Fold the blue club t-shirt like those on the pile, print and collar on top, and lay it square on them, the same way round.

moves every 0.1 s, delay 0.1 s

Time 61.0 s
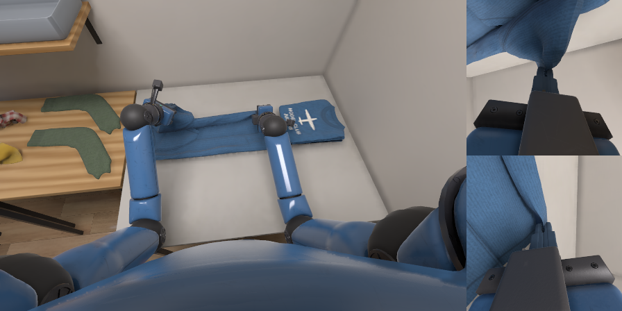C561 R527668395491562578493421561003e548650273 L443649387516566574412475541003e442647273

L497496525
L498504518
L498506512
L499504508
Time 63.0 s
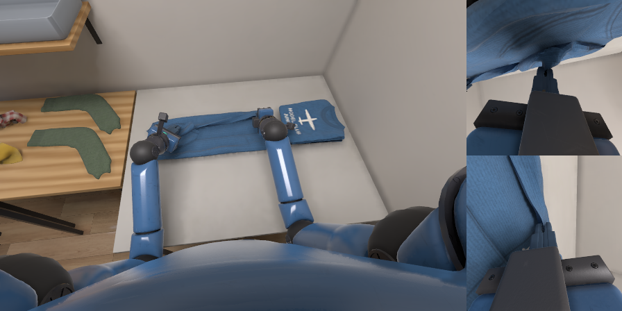C561 R527669393490559580493420559003e549651270 L445665371515558580413470538003e444652248

L500504495
hold
L500500500
hold
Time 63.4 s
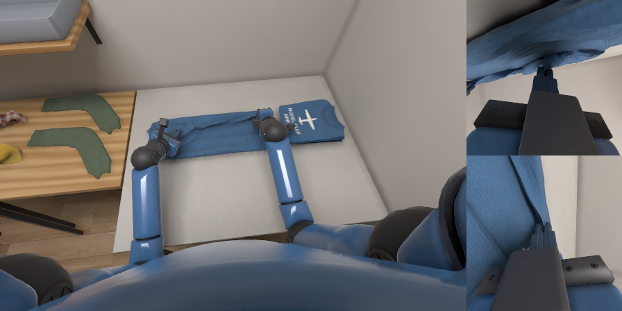C561 R527669393490559580493419559003e549651269 L445667369515558580413470538003e445652245

R500499500500500500514 L500499499501500501513
R500499499
R500499497 L501498497500500500514
R501499492 L503498491
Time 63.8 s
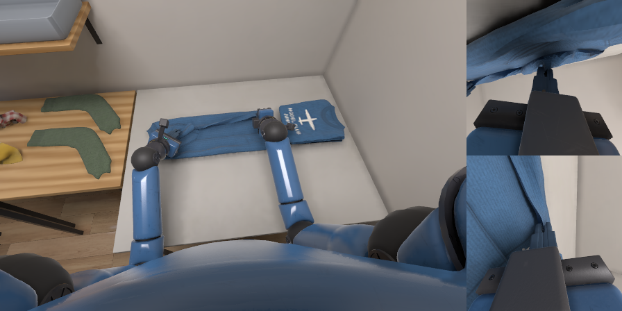C561 R527669393490559580493419559007e549651269 L445667369515557581413469538005e445653244

R502499487 L505499485
R502499484 L507499483
R502499484 L507499482500500500503
R502497485 L507498482
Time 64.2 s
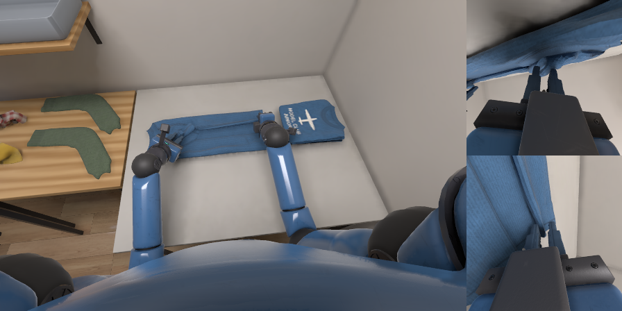C561 R528669387490559580493419559017e550652265 L447666362515557581413469538020e445653239

R502497485500500500505 L508497482
R502497485 L508497481
R502494485499500500509 L508494482499501500507
R502483484494500499500 L508484486495502501500
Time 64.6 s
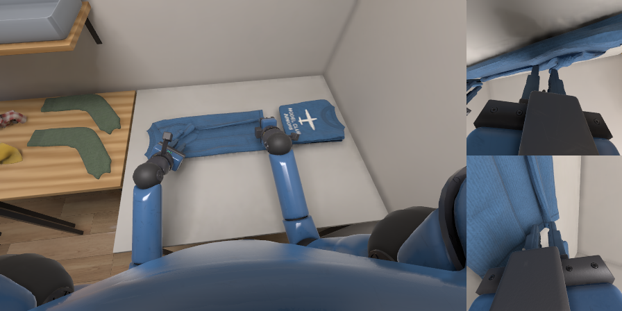C561 R529668380490559580493420559017e551652258 L451665354515558580413469538026e445652230

R502472484489500499508 L507475489490502502504
R501469484487500499500 L507473492488502503500
R502472486487500498505 L506476493489502502505
R502475488489500498500 L505479494491502502500
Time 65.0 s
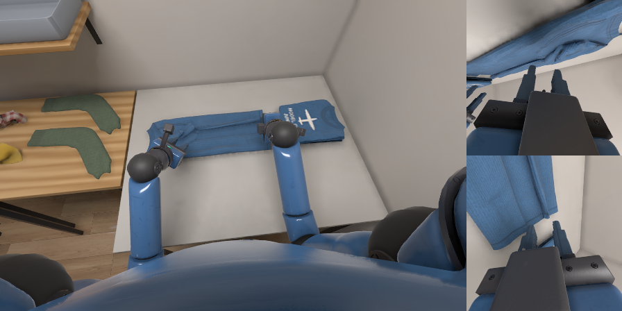C561 R529656373491571570492430570036e550652262 L454655349515568571415472545036e445652235

R501478489491500499504 L504481494492502502504
R501482491492500499500 L504484495493501501500
R501486493493500499500 L503488497495501501500
R500492496 L502494499497501501500
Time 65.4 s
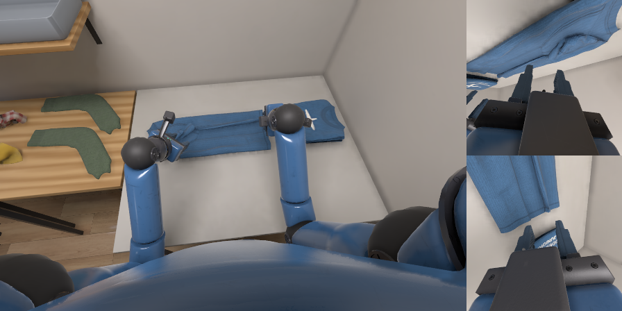C561 R530648369493580560490440579040e548651271 L456647347515576563416476549040e445652246

hold
R500500500 L500499500
hold
hold
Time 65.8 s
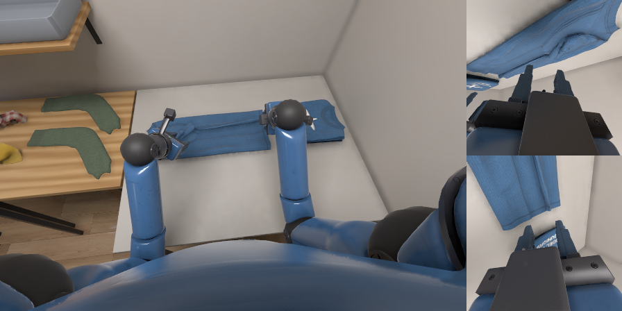C561 R530646368493581558490441580040e547650274 L456646347515578561417476550040e445652249

hold
R499502504497500500496 L498502505497502501496
R498504508494500500491 L497504510495504502491
R497506512493500499500 L495506514493506503500
R497507513492500499489 L494508516491507504491
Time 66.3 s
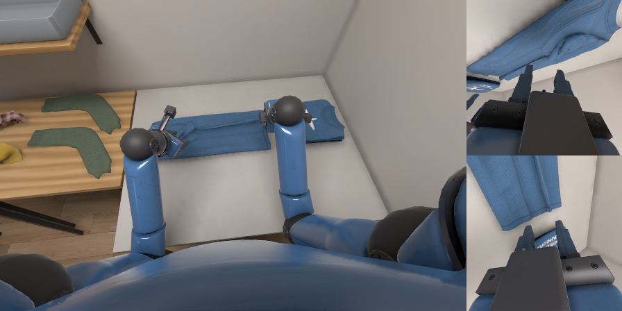C561 R529647370493583555490445583037e547649278 L455647349515580558419477554036e445652254

R497508513490500499500 L494509518491507505500
R497508514489501498496 L494509518490508505495
R496509516489500498500 L493508519489509505500
R495509517489500499495 L492508521489509505496
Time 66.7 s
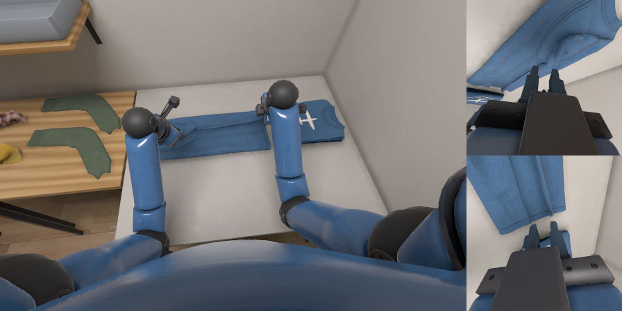C561 R528651376495591542490458590022e544645288 L453651356516588544427480566022e445649268

R496509517488500499500 L492510522489509505500
R496509517488500499496 L492510522489509506496
R496509516488500499500 L493509521489509506500
R495509516489500498496 L493509521489509505496
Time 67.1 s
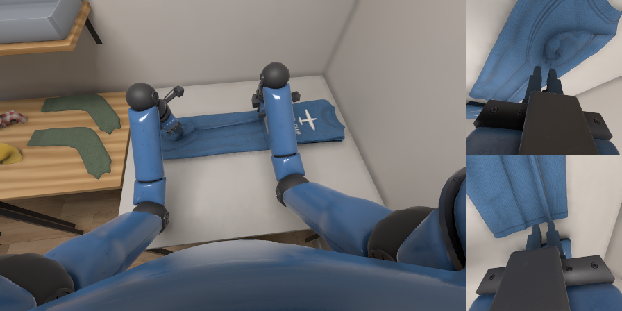C561 R526655383497597525489475596013e542638301 L449656366513596526439487578014e444642283

R496509516489500498500 L493510521490508505500
R496508515490500499500 L493509520490508505500
R497507514491500499500 L494507517491508505500
R497507512491500499491 L495505515492507504490
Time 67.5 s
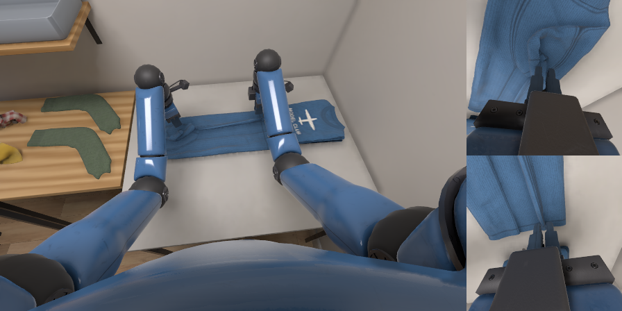C561 R524660390499600507488493599009e540629313 L446660375508599508450497587010e444633297

R497506511492500499500 L496505513493506503500
R497504509494500500500 L496504511494505503500
L497502506
R500500501
